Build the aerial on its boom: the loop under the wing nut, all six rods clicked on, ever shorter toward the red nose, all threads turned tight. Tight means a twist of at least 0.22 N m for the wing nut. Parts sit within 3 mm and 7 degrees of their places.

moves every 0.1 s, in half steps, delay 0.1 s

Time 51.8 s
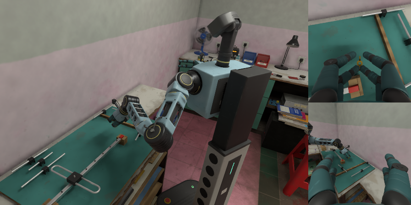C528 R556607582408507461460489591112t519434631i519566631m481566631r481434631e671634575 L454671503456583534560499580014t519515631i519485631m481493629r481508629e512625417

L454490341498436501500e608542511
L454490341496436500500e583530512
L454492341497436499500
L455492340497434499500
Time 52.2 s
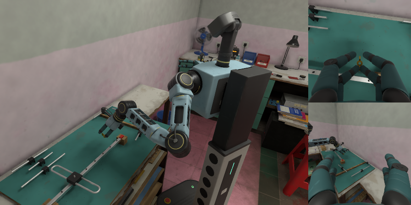C528 R556607582408507461460489591112t519434631i519566631m481566631r481434631e671634575 L445668475446583515526499596014t519515631i519485631m481493629r481508629e532632417

L455490340498434501500
L456490341498436501500
L456490341498436501500
L457490346498438501500
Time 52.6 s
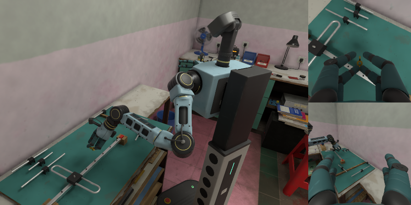C528 R556607582408507461460489591112t519434631i519566631m481566631r481434631e671634575 L437667447445583495489499599014t519515631i519485631m481493629r481508629e536633418

L458490352498440501500
L465492367497446499500
L470494387497454499500
L479498417498464501500
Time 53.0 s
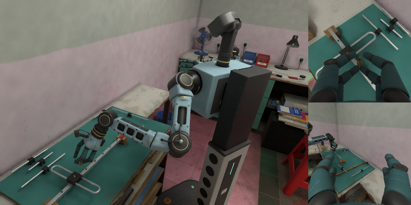C528 R556607582408507461460489591112t519434631i519566631m481566631r481434631e671634575 L431665421450583476456499590014t519515631i519485631m481493629r481508629e532633418

L487504445498476501500
L494510471498486501500e491496496
L499512487
L501510494
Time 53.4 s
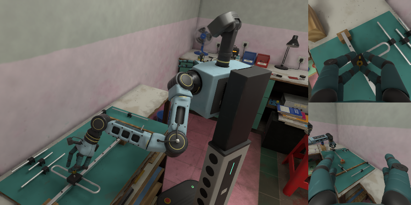C528 R556607582408507461460489591112t519434631i519566631m481566631r481434631e671634575 L428666412454583469444500583014t519515631i519485631m481493629r481508629e528632418

hold
L502504499498500501500
hold
hold
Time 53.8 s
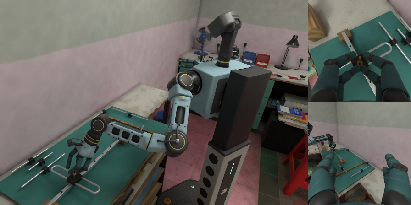C528 R556607582408507461460489591112t519434631i519566631m481566631r481434631e671635575 L428668411454583469444500583014t519515631i519485631m481493629r481508629e528632418

hold
L500500500500498500500
L500502500
L500506500498496501500
L501510502
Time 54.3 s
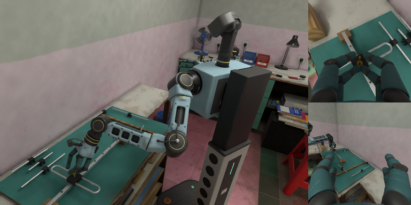C528 R556607582408507461460489591112t519434631i519566631m481566631r481434631e671635575 L428668411454583468443500582014t519515631i519485631m481493629r481508629e528632418

L501514502498502501500
L502512499500510500500
L502510499500526500500
L502504496501542502500
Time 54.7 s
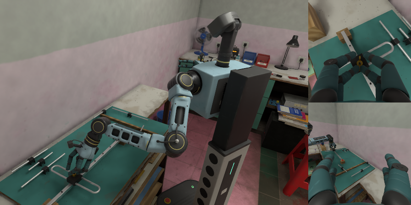C528 R556607582408507461460489591112t519434631i519566631m481566631r481434631e671635575 L428670412453582468444501583014t519515631i519485631m481493629r481508629e529633418

L503502498501556502500e532484487
L502500496501564502500e529498498
L501500494501566502500e521512508
L500498496501564502500e512512509
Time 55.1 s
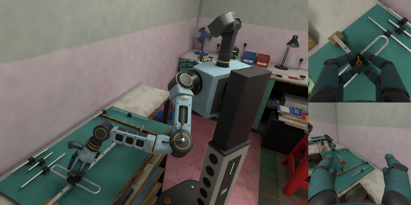C528 R557607582408507461460489591112t519434631i519566631m481566631r481434631e671634575 L428671412446582483471500596014t519515631i519485631m481493629r481508629e534631416

L501498497500552500500e504512510
L501500497500538500500e496516512
L501500497500522500500
hold
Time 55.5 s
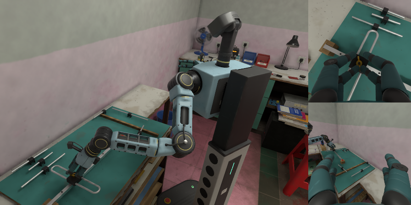C528 R556607582408507461460489591112t519434631i519566631m481566631r481434631e671634575 L428671412443582502503500600014t519515631i519485631m481493629r481508629e535633418

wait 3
Lm500508496r500492496
Lm500499500r500499500
Lt500502500i500498500m500498500r500502500
Lm500498500r500502500
Lt500501500
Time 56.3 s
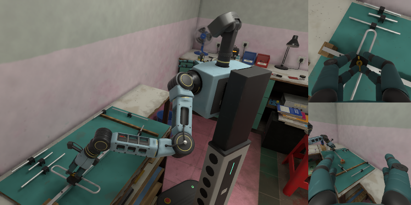C528 R556607582408507461460489591112t519434631i519566631m481566631r481434631e671635575 L428671411444582504507500600015t519516631i519484631m481491629r481510630e534634419

hold
L497500502499502491500
L489500502499508475500
L483500503495516461500
L480500505492528453500m500497500r500502500e398460490
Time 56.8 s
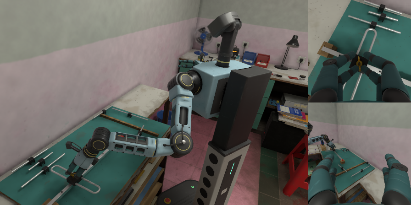C528 R557607582408507461460489591112t519434631i519566631m481566631r481434631e671635575 L427671412448585505509500600017t519516631i519483631m481491629r481511630e531632417

L481500507487542452500e393462502
L483500510485556453500e392454508
L490500513479570454500m500498501e402444509
L498502515476584456500m500498501r500501500
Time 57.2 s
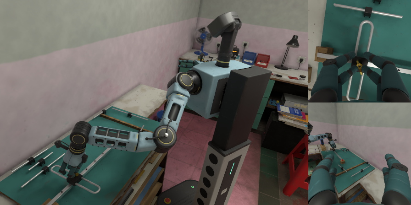C528 R556607582408507461460489591112t519434631i519566631m481566631r481434631e671635575 L424672413476597508531500595017t519516631i519483631m481488629r481512630e513625416

L505500516477596467500m500497501r500503501e438464514
L512500512484602482500t500501500m500497501e470486509
L509498506493560493500m500497501
L501496497499478498500m500498501
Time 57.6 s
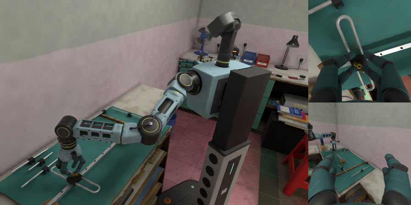C528 R556607582408507461460489591112t519434631i519566631m481566631r481434631e671635575 L425673415499600501577500564017t519516631i519483631m481486630r481515630e502618418

L491494489500406500500
L488490484500366500500
L492486479498356501500r500501500
L498482478498352501500
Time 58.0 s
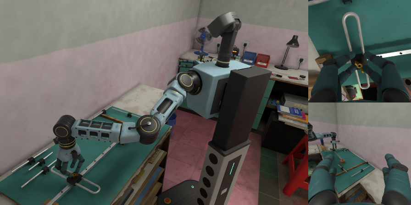C528 R556607582408507461460489591112t519434631i519566631m481566631r481434631e671635576 L424672414500600500551499586018t519517631i519483631m481484631r481516631e500618420

L502482477498354501500
L508484479500352500500
L512488478500354500500m500499500e504520510
L516494481498352501500e507528512
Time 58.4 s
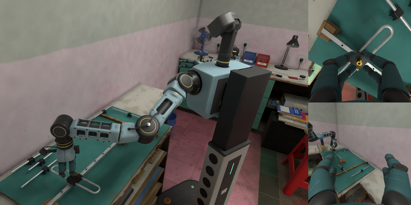C528 R556607582408507461460489591112t519434631i519566631m481566631r481434631e671635576 L423669410500600500465500594018t519517631i519483631m481484631r481516631e499619421

L519498486498354501500e511524507
L523498491499352498500e514516501
L526498496499354498500e518514496
L526500500499354498500e521510492
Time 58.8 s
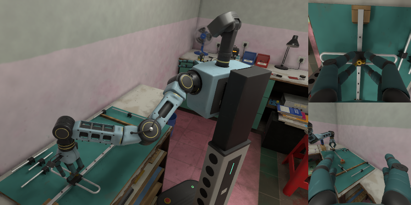C528 R556607582408507461460489591112t519434631i519566631m481566631r481434631e671634575 L426669407500600500405500531018t519517631i519483631m481483631r481516631e501623422

L524504504500354500500e524510493
L522510510500352500500e523512495
L518516510500378500500
L511520507500426500500
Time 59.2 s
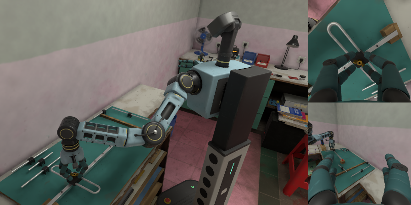C528 R556607582408507461460489591112t519434631i519566631m481566631r481434631e671634575 L430669408500600500416500446018t519517631i519483631m481483631r481516631e505625421

L503516501502496499500
L494510494502564499500
L487502490500612500500
L482500490500636500500
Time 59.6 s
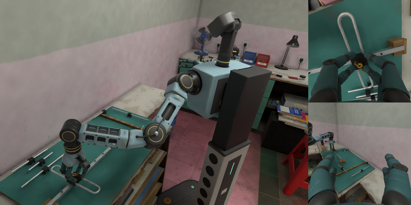C528 R556607582408507461460489591112t519434631i519566631m481566631r481434631e671635575 L431673408500600500426500432018t519517631i519483631m481483631r481516631e506626421

L481498495500642500500e481474495
L479498501501644502500e479480501
L480498505501644502500r500500501e482482502
L481498507501644502500
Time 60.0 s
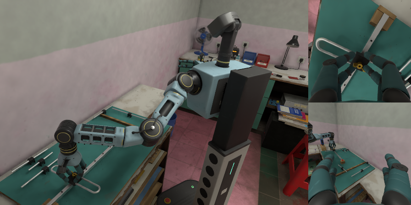C528 R556607581408507461460489591112t519434631i519566631m481566631r481434631e671635575 L427673407501600500400501509018t519517631i519483631m481483631r481517631e502621419

L484498512499642503500
L487496517499642503500m500501500
L491498520501642502500
L496498521500644500500e495500503
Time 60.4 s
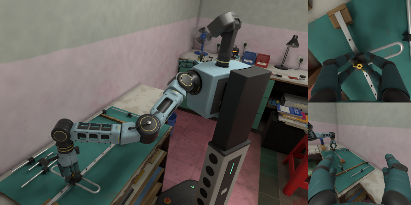C528 R556607582408507461460489591112t519434631i519566631m481566631r481434631e671635575 L424673409500600500443500582018t519517631i519483631m481482631r481517632e500617419

L498498513500592500500e497510507
L502496499500498500500m500502501e500514507
L505494485500412500500e501514506
L509490480500368500500m500502500r500499499e504516507
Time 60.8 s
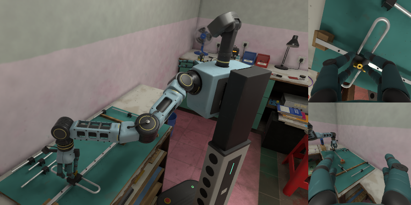C528 R556607582408507461460489591112t519434631i519566631m481566631r481434631e671635575 L423673411500600500495500600018t519517631i519483631m481483631r481517632e499617419

L514486480500354500500m500500499e509516504
L518484484500354500500e513514499
L522482486500354500500e516516499
L524484493498354501500m500499500e517522501
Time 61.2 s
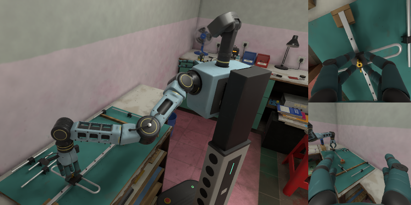C528 R556607582408507461460489591112t519434631i519566631m481566631r481434631e671635575 L425671408500600500423500564018t519517631i519483631m481484631r481516631e500619420

L526488496499352498500r500501500e516528507
L524494501499352498500e516528507
L523496507500352500500e517522504
L523498511500352500500e520510495
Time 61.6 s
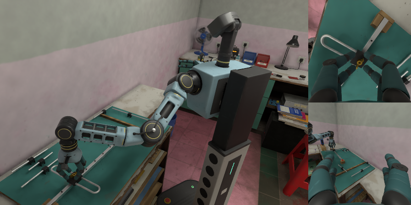C528 R556607582408507461460489591112t519434631i519566631m481566631r481434631e671635576 L429669407500600500402500480018t519517631i519483631m481483631r481517631e503624421

L519500516500354500500e517510497
L516502518502354499500e513508499
L511504521502354499500e507506500
L506510522502352499500e506504501
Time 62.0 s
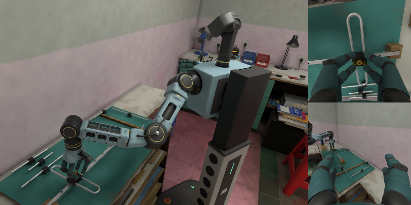C528 R556607582408507461460489591112t519434631i519566631m481566631r481434631e671635575 L432669409499600499454499411018t519517631i519483631m481483631r481517631e507626420

L503516520502378499500e503500498
L500518512500426500500e503500498
L503516501500496500500
L503508489500566500500
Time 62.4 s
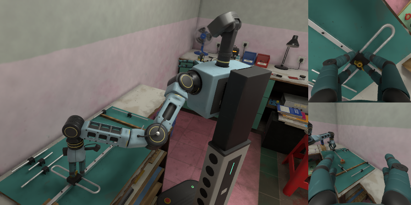C528 R556607582408507461460489591112t519434631i519566631m481566631r481434631e671635575 L432671413500600500526500403018t519517631i519483631m481483631r481517631e508627420

L502504480502616499500e501478486
L498500478500640500500e497476488
L494498478501646502500
L488498481501648502500r500499500
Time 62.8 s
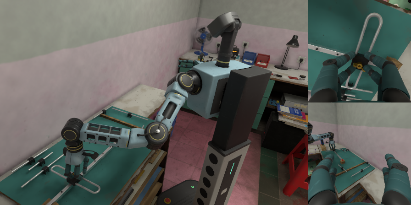C528 R556607582408507461460489591112t519434631i519566631m481566631r481434631e671635575 L432673410501600500473500404018t519517631i519483631m481483631r481517631e508624418

L485498483500648500500
L481498488500648500500e478482502
L480498494498646501500e478490506
L478498499499646503500e479494508
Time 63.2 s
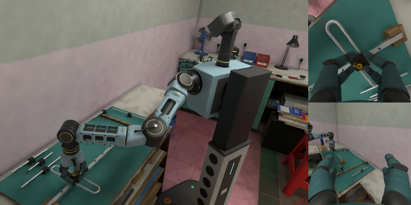C528 R556607582408507461460489591112t519434631i519566631m481566631r481434631e671634575 L429673407501600500408501461018t519517631i519483631m481483631r481517631e505618417

L480498503499648503500m500501500e480498510
L481498507501648502500
L484498512500648500500r500499501
L485498518498648501500m500501500e487494506
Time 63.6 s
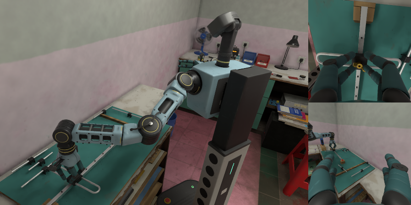C528 R556607582408507461460489591112t519434631i519566631m481566631r481434631e671634575 L426673407500600500412500547018t519517631i519483631m481483631r481517631e501617418

L491498520500648500500e491498505
L495498522501648502500e497500502
L499498517501620502500e500502500
L502498511501572502500r500499499
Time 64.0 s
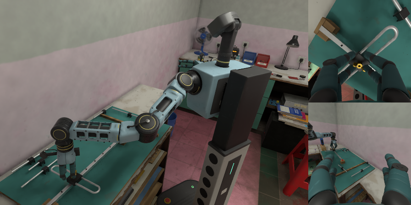C528 R556607582408507461460489591112t519434631i519566631m481566631r481434631e671634575 L423673411500600500482500598018t519517631i519483631m481483631r481517632e499616419

hold
L501498502500508500500
Lm500502499
Lr500498499
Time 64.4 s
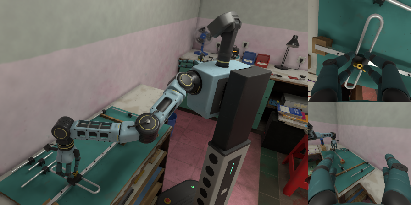C528 R556607582408507461460489591112t519434631i519566631m481566631r481434631e671635575 L423673412500600500514500599018t519517631i519483631m481483631r481517632e499616419

L502498499500496500500
L503498493500460500500
L504496483500412500500r500498499
L508494479500374500500m500501500r500499499
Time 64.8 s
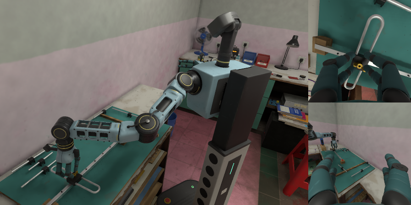C528 R556607582408507461460489591112t519434631i519566631m481566631r481434631e671635575 L423673412500600500508500600018t519517631i519483631m481484631r481517631e499616419

L511490477500358500500m500499500r500501500e506518506
L516486481500354500500e510522505
L518482484500354500500e512522504
L521484489498352501500e514524503
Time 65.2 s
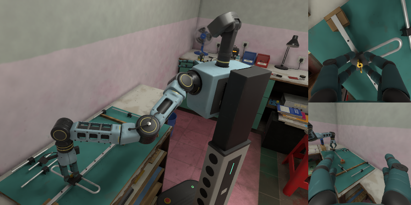C528 R556607582408507461460489591112t519434631i519566631m481566631r481434631e671635575 L424671408500600500434500575018t519517631i519483631m481484631r481516630e500619420

L524484493497352499500e514528508
L525490499499352498500e515530509
L525494503499354498500e518522503
L524498509500354500500e520514497
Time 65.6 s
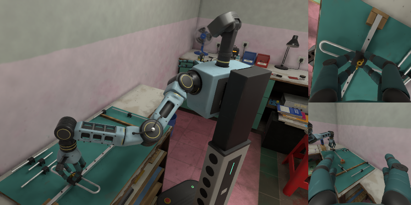C528 R556607582408507461460489591112t519434631i519566631m481566631r481434631e671634575 L428669407500600500400500495018t519517631i519483631m481483631r481517631e503624421

L522498512500354500500e518512496
L518500517502352499500e517508497
L514500519502352499500e511504495
L509506523502352499500e507506500
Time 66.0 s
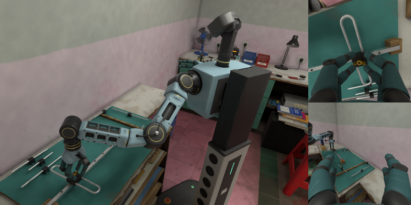C528 R556607582408507461460489591112t519434631i519566631m481566631r481434631e671635575 L431669409500600500441499419018t519517631i519483631m481483631r481517631e506626420

L505512523500356500500e506506501
L502518518500394500500e502506503
L501520509
L502514496502514499500
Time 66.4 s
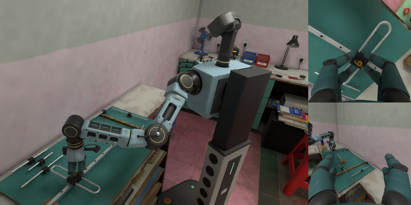C528 R556607582408507461460489591112t519434631i519566631m481566631r481434631e671635575 L432671412500600499520499402018t519517631i519483631m481483631r481517631e507627420

L503506486503574501500
L502500480501614502500
L499500479501628502500e499478487
L496500482500632500500e494478490
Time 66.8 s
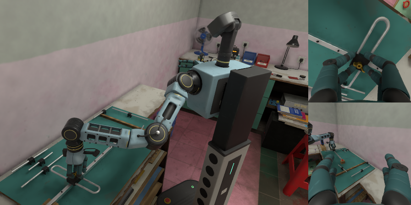C528 R556607582408507461460489591112t519434631i519566631m481566631r481434631e671634575 L432673411500600500492500400018t519517631i519483631m481483631r481517631e508625419

L491498482500632500500e490476492
L488498484498632501500
L485498488498632501500m500501501
L481498493498632501500r500499501e482484502
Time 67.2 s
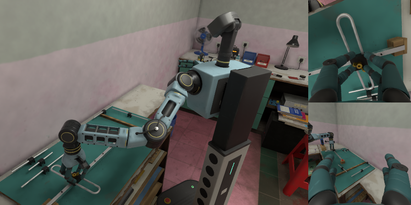C528 R556607582408507461460489591112t519434631i519566631m481566631r481434631e671635575 L431673408501600500423501436018t519517631i519483631m481483631r481517631e506620417

L481498495501632502500e481490507
L481498500501632502500e481490507
L482500504500632500500r500499500e482494509
L484500508498632501500e482498509
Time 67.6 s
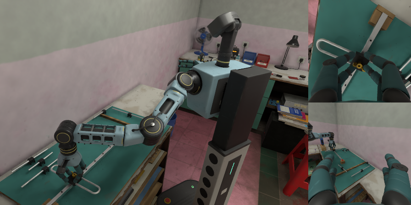C528 R556607582408507461460489591112t519434631i519566631m481566631r481434631e671634575 L427673407500600501401500511018t519517631i519483631m481483632r481517632e503617418

L486498511499632503500m500501499
L487498513501632502500r500499499
L491498515500632500500e491498505
L494498518500632500500e493500504
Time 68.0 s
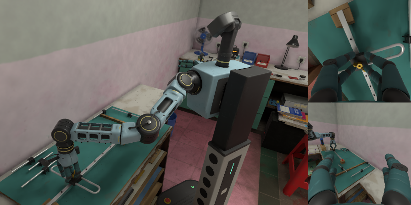C528 R556607582408507461460489591112t519434631i519566631m481566631r481434631e671634575 L424673409500600500439500579018t519517631i519483631m481483631r481518632e500616418

L496498521501626502500r500498499e498500501
L501498509501556502500r500497499
L503496493500466500500
L506492482500394500500
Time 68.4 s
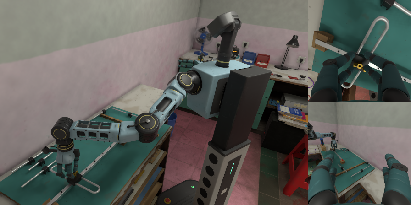C528 R556607582408507461460489591112t519434631i519566631m481566631r481434631e671634575 L423673412500600500503500600018t519517631i519483631m481484631r481518631e499616419

L510488478500362500500
L515486482500354500500r500501500e510522505
L518484484500352500500m500499500
L523484488500352500500
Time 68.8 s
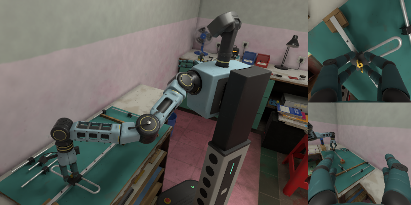C528 R556607582408507461460489591112t519434631i519566631m481566631r481434631e671634575 L424671408500600500436500577018t519517631i519483631m481484631r481516631e500618419

L524484493499354498500
L526490496499354498500
L524494501499354498500
L524498509500352500500e519526505
